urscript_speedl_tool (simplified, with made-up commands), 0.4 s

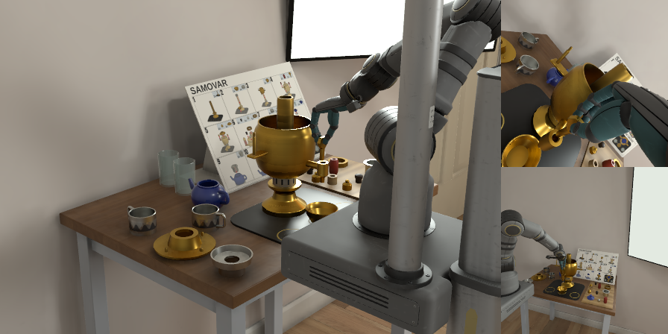R 160 517 1582, -11 99 10, -79 -15 60, 3, tips 13 30 105, 20 47 105, 6 46 106. Base. Camera 730, 0 35 94, 100 1 0

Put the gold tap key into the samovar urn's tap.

speedl(in_tool([0.001, -0.007, 0.043, 0.03, 0.00, 0.00]), a=5)
rq_move(255)
set_thumb([0.000, 0.000, 0.000])
set_index([0.000, 0.000, 0.000])
set_middle([0.000, 0.000, 0.000])
set_base([0.000, 0.000, 0.000])
